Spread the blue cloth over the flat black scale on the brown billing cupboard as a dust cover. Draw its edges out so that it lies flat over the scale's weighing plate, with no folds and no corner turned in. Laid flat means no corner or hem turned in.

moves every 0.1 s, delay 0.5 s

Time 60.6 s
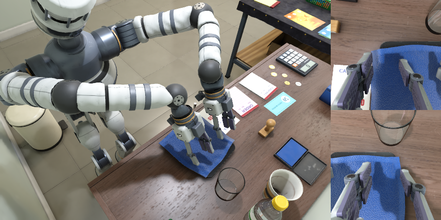C552 R527671336538587468432502427050e438612347 L550670359532590470432500427049e532614444

R484480491e486485484 L507480517e499500517
R481470497500500500503 L501470520500500500503
R475463504502500502500 L493464525501500501500
R469459509504500503510 L488459529502500503511
R465460515508500506500 L482460533503501507500
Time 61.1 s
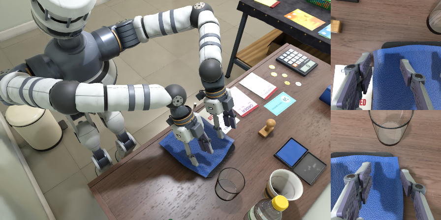C552 R525669334538587468432502427050e436610345 L552669362532590470432500427050e532614446

R462463519511499509510 L478463535504501511520
R462468522514499511500e482487492 L474468536506501513500
R464473523515498511500e486492492 L474473534506501514500
R476484516511499508500e493497495 L482484522505501510500
L492494510
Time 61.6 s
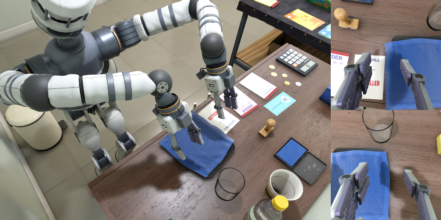C552 R514654336537588471432504427060e428600341 L549654372530591470432499427055e531611455

hold
R500501500
hold
hold
hold
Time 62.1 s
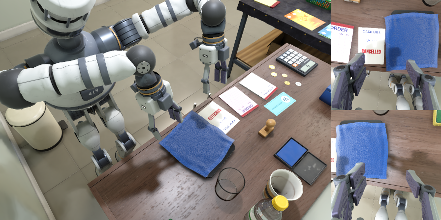C552 R499641345525596489433509426070e419593337 L539641387512596477431491428070e528608464

hold
hold
hold
hold
hold
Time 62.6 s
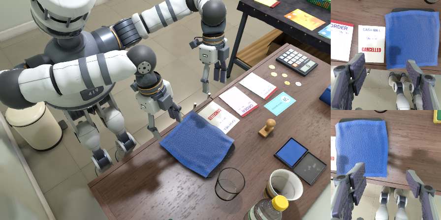C552 R499641345524597490433509426070e419593337 L539642387512597477431492428070e528608464

hold
hold
hold
hold
hold
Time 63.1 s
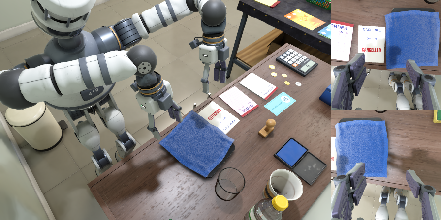C552 R499641345524597490433509426070e419593337 L539642387512597477431492428070e528608464

done
